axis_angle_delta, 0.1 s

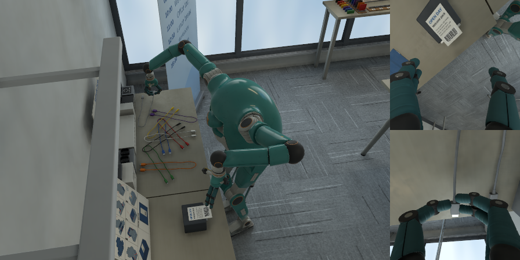R 317 -683 794, -6 -6 -100, 92 -39 -3, 8, tips 0 -15 130, 12 8 130, -12 13 131. L 332 422 995, 1 1 -100, -86 -51 -1, 126, tips 0 75 145, 12 -74 147, -12 -74 147. Base. Camera 741 1295 2312, -25 -68 -69, -92 38 -5

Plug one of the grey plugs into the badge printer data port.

right position: 0.1 0.1 0.0; rotation: -0.79 -0.57 0.23 0.1; gripper: 0.0; thumb: 0.0 1.2 -0.6; index: 0.0 -0.8 -0.4; middle: 0.0 -1.1 -0.5
left position: 0.0 0.0 0.0
base: 0.0 0.0 0.0
